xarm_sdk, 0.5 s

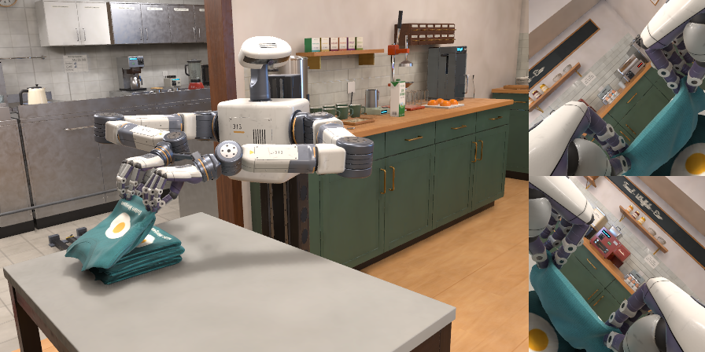R 612 -102 962, 57 -14 -81, 81 0 58, 1, tips 16 38 124, 21 53 126, 3 55 125, -12 47 121, -28 49 109. L 665 20 962, 49 -33 -81, -56 59 -58, 2, tips 17 -37 124, 22 -53 127, 5 -54 126, -13 -47 122, -28 -49 109. Base. Camera 1559 809 1313, -86 -46 -24, -46 89 -4
right.set_servo_cartesian([611.9, -101.8, 961.5, 144.3, 6.5, 85.1])
right.set_gripper_position(8)
right.move_thumb(15.6, 37.7, 124.4)
right.move_index(21.3, 52.8, 126.4)
right.move_middle(2.9, 54.5, 124.8)
right.move_ring(-12.5, 46.9, 121.3)
right.move_little(-27.5, 48.9, 109.5)
left.set_servo_cartesian([665.3, 19.8, 961.6, -144.3, 6.2, -132.5])
left.set_gripper_position(15)
left.move_thumb(16.5, -37.1, 124.3)
left.move_index(22.4, -53.3, 126.6)
left.move_middle(5.3, -54.5, 126.0)
left.move_ring(-12.6, -47.1, 121.9)
left.move_little(-28.0, -48.6, 109.3)
base.move(0.0, 0.0, 0.0)

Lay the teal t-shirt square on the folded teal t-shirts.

right.set_servo_cartesian([591.0, -92.7, 933.3, 146.1, 5.7, 85.3])
right.set_gripper_position(0)
right.move_thumb(21.4, 80.4, 99.3)
right.move_index(17.7, 24.7, 111.6)
right.move_middle(4.4, 45.2, 119.9)
right.move_ring(-12.4, 47.2, 121.2)
right.move_little(-27.7, 49.4, 109.1)
left.set_servo_cartesian([644.1, 29.1, 933.4, -146.5, 5.9, -133.1])
left.set_gripper_position(0)
left.move_thumb(21.4, -78.8, 99.8)
left.move_index(17.4, -24.4, 111.8)
left.move_middle(5.0, -41.2, 118.7)
left.move_ring(-12.5, -47.2, 121.8)
left.move_little(-27.9, -49.4, 109.2)
